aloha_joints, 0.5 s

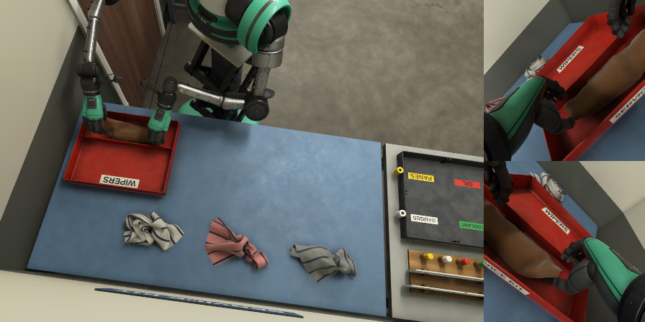R joints 63 42 -78 83 73 -36 -6, 572 -109 885, 8 7 -99, 71 70 11, 41, tips 15 19 125, 21 75 126, 4 75 126, -12 76 122, -28 78 110. L joints 23 21 -51 110 -12 -91 69, 454 66 875, 12 3 -99, -94 -32 -12, 43, tips 15 -18 124, 21 -76 125, 4 -76 125, -12 -77 121, -28 -79 109. Torso joints 329. Base. Camera 707 639 2083, -31 -19 -93, -67 74 7
[0.401, 0.360, -0.894, 1.923, -0.218, -1.591, 1.210, 0.45, 0.015, -0.018, 0.124, 0.021, -0.076, 0.125, 0.004, -0.076, 0.125, -0.012, -0.077, 0.121, -0.028, -0.079, 0.109, 1.098, 0.731, -1.359, 1.449, 1.273, -0.634, -0.103, 0.43, 0.015, 0.019, 0.125, 0.021, 0.075, 0.126, 0.004, 0.075, 0.126, -0.012, 0.076, 0.122, -0.028, 0.078, 0.110, 0.329, 0.000, 0.000, 0.000]

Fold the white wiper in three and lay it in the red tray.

[0.412, 0.399, -0.849, 2.022, -0.157, -1.643, 1.137, 0.53, 0.015, -0.014, 0.124, 0.021, -0.080, 0.125, 0.004, -0.080, 0.125, -0.012, -0.080, 0.121, -0.028, -0.083, 0.109, 1.150, 0.744, -1.345, 1.472, 1.324, -0.690, -0.127, 0.54, 0.015, 0.014, 0.125, 0.021, 0.081, 0.126, 0.004, 0.080, 0.126, -0.013, 0.081, 0.122, -0.028, 0.083, 0.110, 0.329, 0.000, 0.000, 0.000]
